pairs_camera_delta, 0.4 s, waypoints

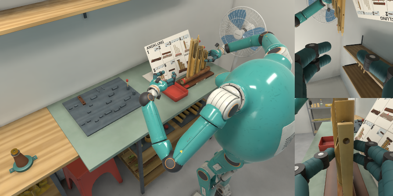R 404 -278 1539, -85 41 -34, -53 -56 64, 24, tips 0 -21 145, 12 21 146, -12 21 146. L 109 -128 1154, 48 -58 66, -88 -30 38, 40, tips 0 29 145, 12 -28 147, -12 -28 147. Base. Camera 961, -2 -75 -66

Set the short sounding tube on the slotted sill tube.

R: position x=+0 y=+3 z=+3 rotation rx=+0.1 ry=-0.1 rz=+0.1 grip=-15 thumb thumb_x=+0 thumb_y=+15 thumb_z=-6 index index_x=+0 index_y=-12 index_z=-4 middle middle_x=+0 middle_y=-13 middle_z=-4 | L: position x=+0 y=+0 z=+0 grip=+1 thumb thumb_x=+0 thumb_y=+1 thumb_z=+0 index index_x=+0 index_y=+0 index_z=+0 middle middle_x=+0 middle_y=+0 middle_z=+0 | base forward=+0 left=+0 turn_left=+0.0
